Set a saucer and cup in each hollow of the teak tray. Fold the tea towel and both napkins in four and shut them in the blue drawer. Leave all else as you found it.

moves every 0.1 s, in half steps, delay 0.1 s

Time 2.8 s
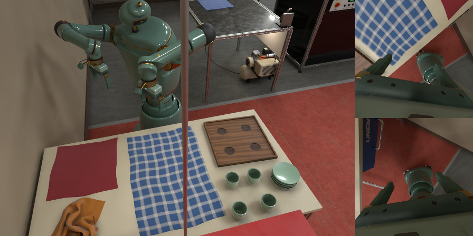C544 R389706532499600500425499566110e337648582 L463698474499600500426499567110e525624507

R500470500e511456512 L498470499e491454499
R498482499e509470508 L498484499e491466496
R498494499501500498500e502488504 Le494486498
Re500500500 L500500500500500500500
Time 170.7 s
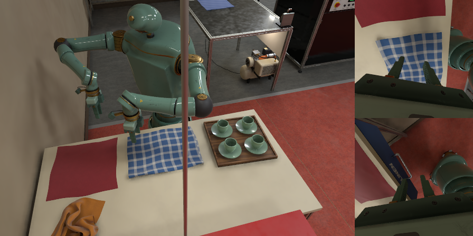C544 R387732494503598483501517598034e340663558 L444718442499600500519500598050e517663433

R498544497473486498500
R499544494476486499500
R499544491476484499500
R499548484476488499500
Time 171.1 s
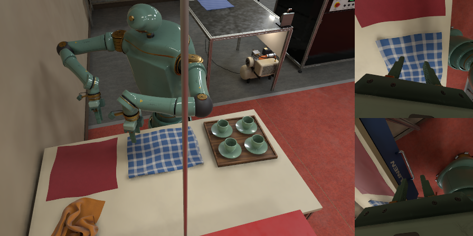C544 R387743493509593463489538592034e337672566 L444718442499600500519500598050e517663433

R499552479476492499500
R500554474476494499500
R503554470478494499500
R504548472480496498500
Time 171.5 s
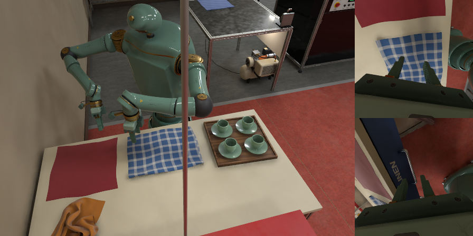C544 R387755488513585448484553583034e338682570 L444718442499600500519500598050e517663433

R502542473481496500500
R502532480484496501500
R502522485488498500500
R502512492
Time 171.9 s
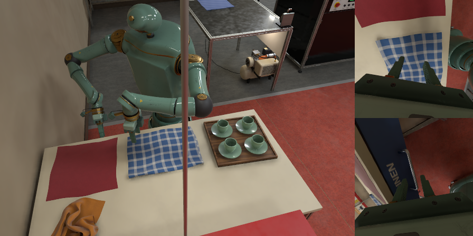C544 R388763483515578439482563575034e340692571 L444718442499600500519500598050e517663433

hold
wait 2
R499500498
R500504496
R502506492500500500496
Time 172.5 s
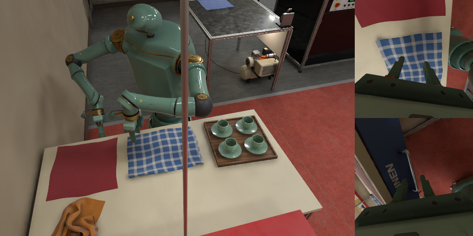C544 R388764482515577438482564574034e341694571 L444718442499600500519500598050e517663433

R502506492
R502506492
R503508493
R503508493
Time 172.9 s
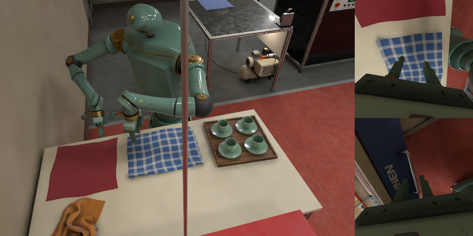C544 R388766480515577438482564575030e341695569 L444718442499600500519500598050e517663433

R503506493
R500506493
R500508493
R503508493
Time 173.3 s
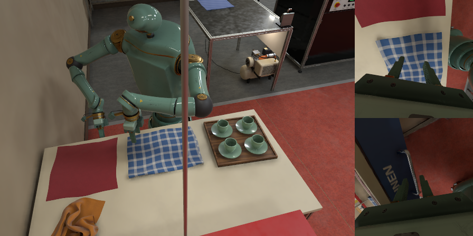C544 R389768478515577438482564575030e342696567 L444718442499600500519500598050e517663433

R503508493
R501506494
R501506494
R501508494
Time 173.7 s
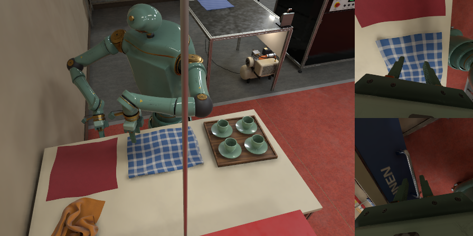C544 R389770477515577438482564575030e343697566 L444718442499600500519500598050e517663433

R502508492
R503508493
R503508493e504500491
R501508494e504500491
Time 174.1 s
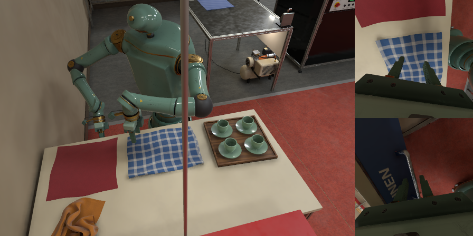C544 R389771475515577438482564575030e344699564 L444718442499600500519500598050e517663433

Re501500494
R502502499
hold
hold
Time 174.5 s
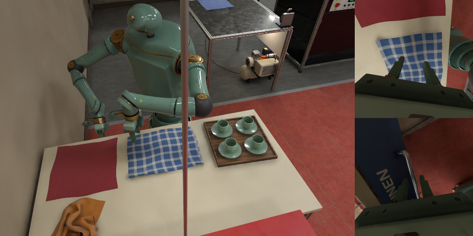C544 R390773474515577438482564575030e345699563 L444718442499600500519500598050e517663433

R501498502500500500470
hold
hold
R500498500
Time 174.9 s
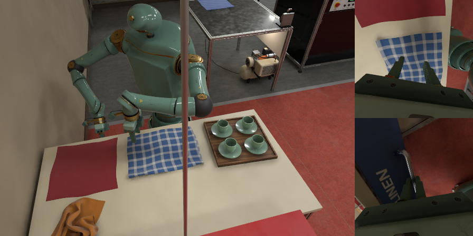C544 R390773474515577438482564575010e345699563 L444718442499600500519500598050e517663433

hold
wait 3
R498498508
R496498519
R492498533
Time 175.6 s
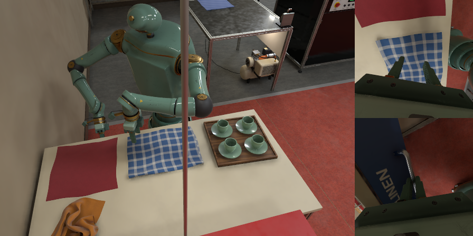C544 R390773474515577438481564574010e344699563 L444718442499600500519500598050e518663433

R490498541
R491498546
R489498547
R489500547
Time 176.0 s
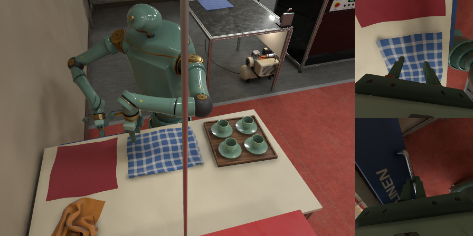C544 R387773483515577438481564574010e343698571 L444718442499600500519500598050e518663433

R491500546
R491500546
R491500546
R491500546
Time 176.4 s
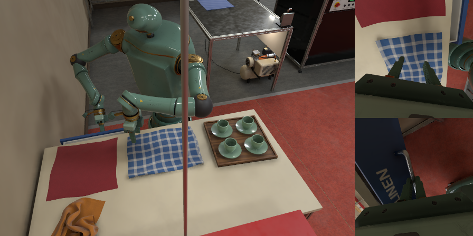C544 R385773493515576437481564574010e342699582 L444718442499600500519500598050e517663433

R491500546
R491500546
R491500546
R491500546
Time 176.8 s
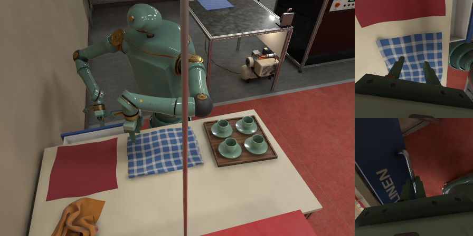C544 R383773503515576437481565574010e343699593 L444718442499600500519500598050e517663433

R491500546
R493500545
R493500545
R493500545
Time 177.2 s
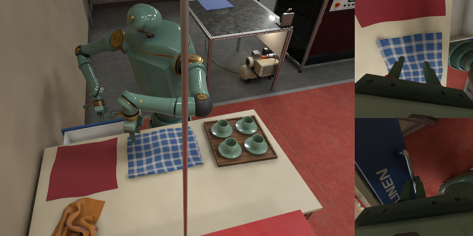C544 R381773511515576437481565574010e344697603 L444718442499600500519500598050e517663433

R491502546
R491502543
R494502539
R496502531502500499500
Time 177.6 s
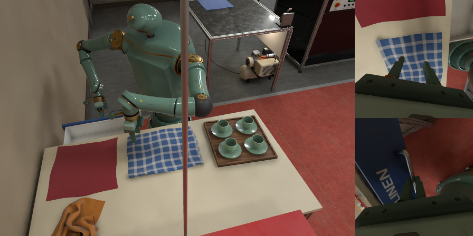C544 R378773520516576437481565574010e345692612 L444718442499600500519500598050e517663433

R499502524
R500502514
R501502506
hold
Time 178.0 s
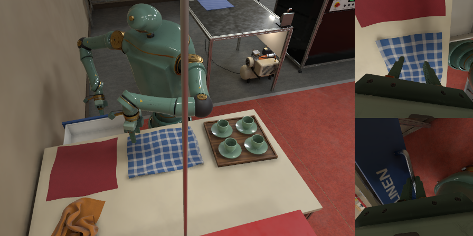C544 R377773525516576437481565574010e346690615 L444718442499600500519500598050e517663433

hold
R502502503
R501502509
R500502514
R500502514
R500502514
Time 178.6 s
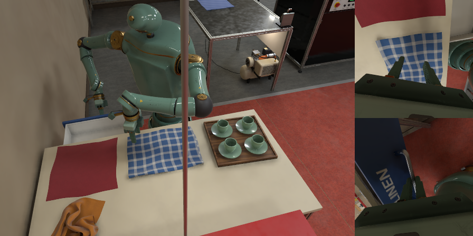C544 R377773526516576437481565574010e346689616 L444718442499600500519500598050e517663433

R500502512
R500502514
R500502514
R500502514
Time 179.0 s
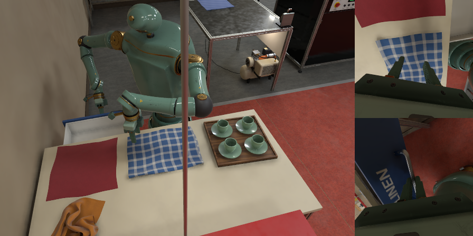C544 R376773528516576437481565574010e347688618 L444718442499600500519500598050e517663433

R500502512
R501500513
R500500514
R500500514
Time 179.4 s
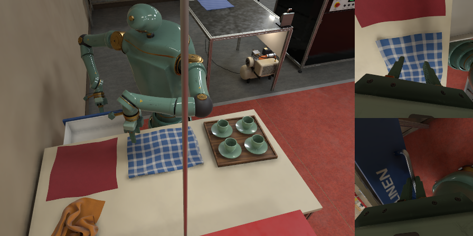C544 R376773531516576437481565574010e348686620 L444718442499600500519500598050e517663433

R501500513
R501500513
R501500513
R501500513
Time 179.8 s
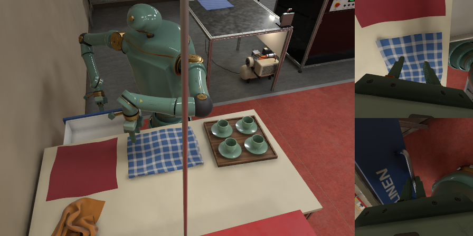C544 R375773533516576437481565574010e348685622 L444718442499600500519500598050e517663433

R501500513
R501500513
R501500513
R501500513
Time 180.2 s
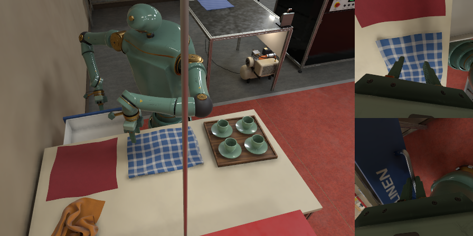C544 R374773535516576437481565574010e349683623 L444718442499600500519500598050e517663433

R501500513
R500500514
R500500514
R501500513
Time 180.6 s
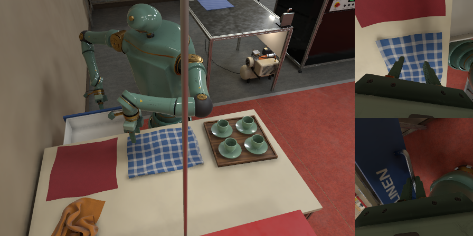C544 R374773538516576437481565574010e349682624 L444718442499600500519500598050e517663433

R501500513
R502500515
R501500516
R501500516
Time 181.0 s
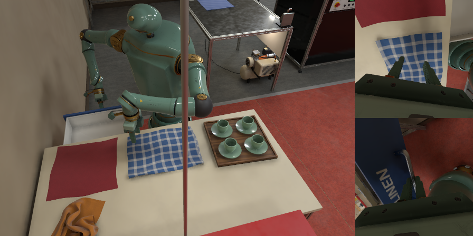C544 R373773540516576437482565574010e350681626 L444718442499600500519500598050e517663433

R502500515500500500500
R502500515
R502500515
R502500515
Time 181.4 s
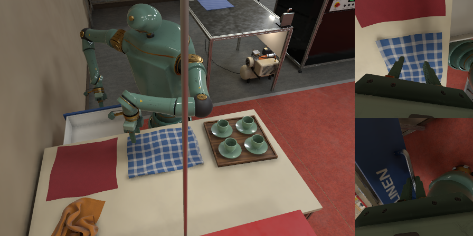C544 R373773543516576437481565574010e351679627 L444718442499600500519500598050e517663433

R501500513502498499500
R503500512
R501500513
R502500515
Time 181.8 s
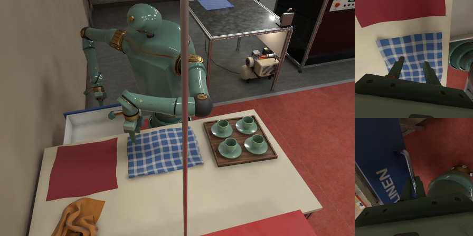C544 R372773545516576437481565574010e351678628 L444718442499600500519500598050e517663433

R501500516
R502500515502498499500
R502500515
R501500513503496501500
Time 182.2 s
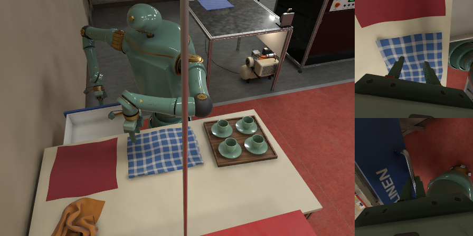C544 R371773548516577438481564574010e352676629 L444718442499600500519500598050e517663433

R501500513
R501498513
R500498514
R500498514
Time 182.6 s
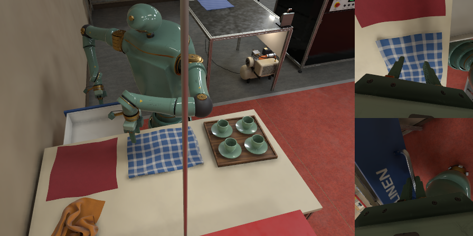C544 R370773550516577439481563575010e352675630 L444718442499600500519500598050e518663433

R500498512e527516532
R500498512e543526546
R501500502500500500500e506502506
Re476484477
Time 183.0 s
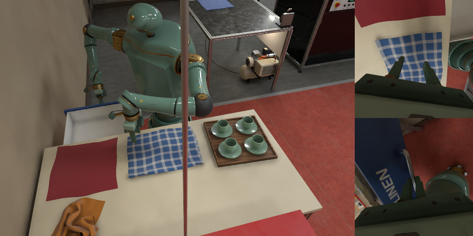C544 R370773552516577439481563575010e355676634 L444718442499600500519500598050e517664433

hold
hold
L500498500
R500500500500500500500
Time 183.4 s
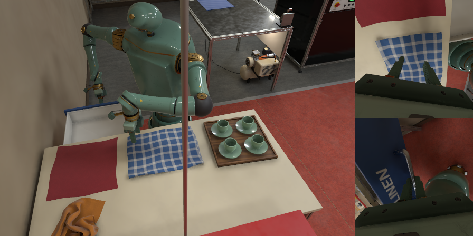C544 R370773552516577439481564575010e353674631 L444718442499600500519500598050e517663433

hold
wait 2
R500498500500500500510
R499498498500500500506
hold
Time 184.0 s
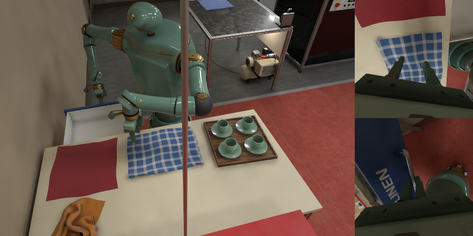C544 R370773552516577438481564575017e353674631 L444718442499600500519500598050e517663433

R500500500e509506506
Re513510513
hold
Re514510515
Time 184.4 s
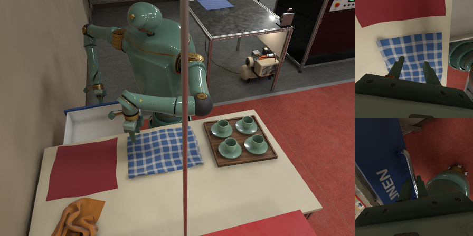C544 R370773552516577438481564575016e354675632 L444717442499600500519500598050e517663433

R498500501e524518523
Re531526528
Re539530532
Re551540537
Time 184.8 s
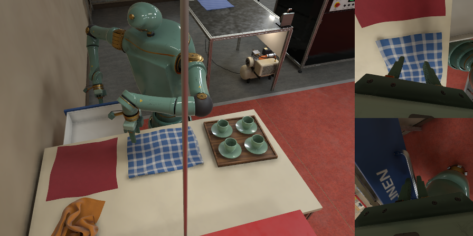C544 R370773552516577439481564575016e359679637 L444717442499600500519500598050e517663433

R501498502e565550540
Re576562535
Re579564529
R500500500500500500514e580566519
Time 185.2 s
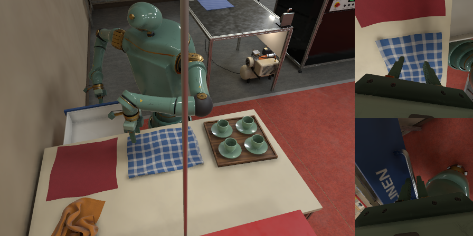C544 R370773552516577438481564575016e372689645 L444718442499600500519500598050e517663433

R499496503e560548510 L502500499500504500500
R498490508498502501500e532512510 L502498496500510500500
R498484513e512488511 L504498491500520500500
R496480517e506478513 L507500489500526500500
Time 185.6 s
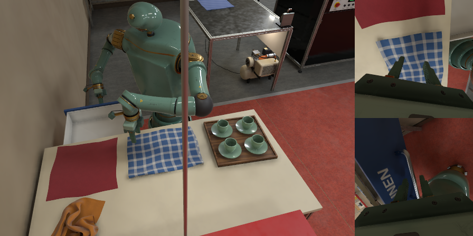C544 R370772553516577438481564574030e384698648 L444717442499600500522500598050e518663433

R496476519e507478512 L508500486500530500500
R497474518 L508500486499532498500
R495474515 L508500486499530498500
R492474510503500501500 L507500484500530500500
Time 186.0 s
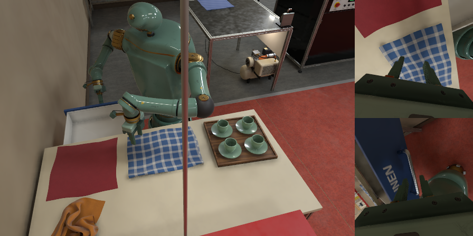C544 R369767556516577438481564574030e386694651 L445717439499600500540500592050e519665433

R489470502506500501500 L507502484500530500500
R489466493507500500500e488490500 L508502486500530500500
R486466490507500500500e485496495 L508502486500530500500
R485464488508500502500e479494492 L507502484498532501500
